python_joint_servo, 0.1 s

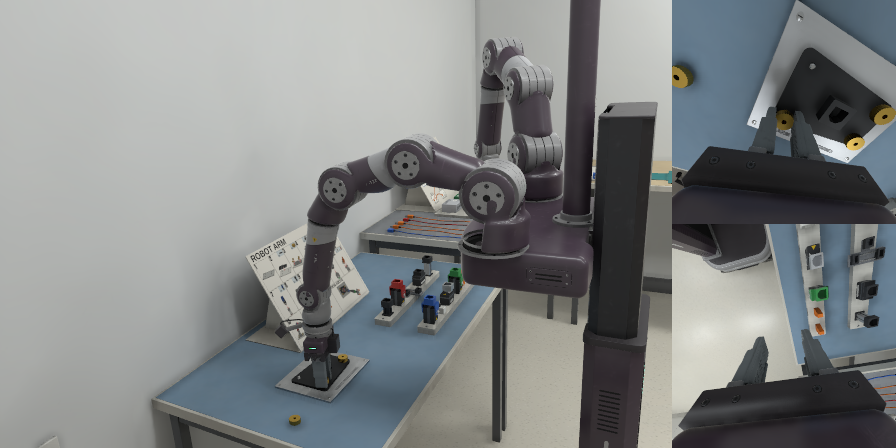R joints 52 14 37 114 0 15 39, 235 -414 254, 0 1 -100, 100 -4 0, 48. L joints 4 70 27 69 -1 14 -168, 459 214 30, -1 0 -100, 26 -97 -1, 23. Torso joints 783. Base. Camera -199 1181 762, 50 -82 -29, -86 -50 -8
right.servo_j([0.916, 0.249, 0.649, 1.993, 0.009, 0.257, 0.685])
right.gripper.move(0.048)
left.servo_j([0.063, 1.214, 0.474, 1.212, -0.013, 0.253, -2.930])
left.gripper.move(0.023)
torso.move(0.783)
base.move(0.000, 0.000, 0.000)

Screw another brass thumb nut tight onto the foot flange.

right.servo_j([0.917, 0.251, 0.650, 1.992, 0.009, 0.255, 0.683])
left.servo_j([0.062, 1.204, 0.477, 1.217, -0.018, 0.248, -2.817])
left.gripper.move(0.007)
